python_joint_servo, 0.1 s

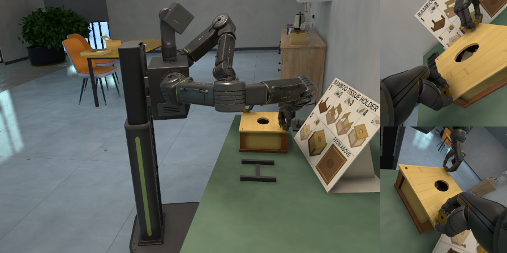R joints 106 60 -110 92 133 -72 -75, 486 -254 112, 0 0 -100, -13 99 0, 18, tips 12 25 104, 20 56 105, 5 55 105, -9 36 47, -18 35 43. L joints 129 9 -117 132 71 -65 120, 374 -28 113, 0 0 -100, -99 13 0, 17, tips 13 -24 104, 20 -53 105, 5 -54 105, -9 -35 47, -18 -35 43. Torso joints 595. Base. Camera 112 -1396 592, 1 93 -37, 100 -3 -6
right.servo_j([1.857, 1.055, -1.915, 1.601, 2.325, -1.263, -1.317])
right.gripper.move(0.018)
right.move_thumb(0.012, 0.025, 0.104)
right.move_index(0.020, 0.056, 0.105)
right.move_middle(0.005, 0.055, 0.105)
right.move_ring(-0.009, 0.036, 0.047)
right.move_little(-0.018, 0.035, 0.043)
left.servo_j([2.257, 0.163, -2.035, 2.305, 1.236, -1.143, 2.101])
left.gripper.move(0.017)
left.move_thumb(0.013, -0.024, 0.104)
left.move_index(0.020, -0.053, 0.105)
left.move_middle(0.005, -0.054, 0.105)
left.move_ring(-0.009, -0.035, 0.047)
left.move_little(-0.018, -0.035, 0.043)
torso.move(0.595)
base.move(0.000, 0.000, 0.000)

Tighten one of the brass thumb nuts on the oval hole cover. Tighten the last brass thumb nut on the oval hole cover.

right.servo_j([1.968, 1.217, -2.006, 1.869, 2.036, -0.916, -0.631])
right.gripper.move(0.003)
right.move_thumb(0.014, 0.040, 0.099)
right.move_index(0.019, 0.049, 0.103)
right.move_middle(0.005, 0.046, 0.102)
right.move_ring(-0.009, 0.035, 0.047)
right.move_little(-0.018, 0.035, 0.042)
left.servo_j([2.250, 0.355, -2.126, 2.340, 1.082, -0.750, 1.532])
left.gripper.move(0.002)
left.move_thumb(0.013, -0.040, 0.099)
left.move_index(0.018, -0.043, 0.102)
left.move_middle(0.005, -0.047, 0.102)
left.move_little(-0.018, -0.034, 0.044)
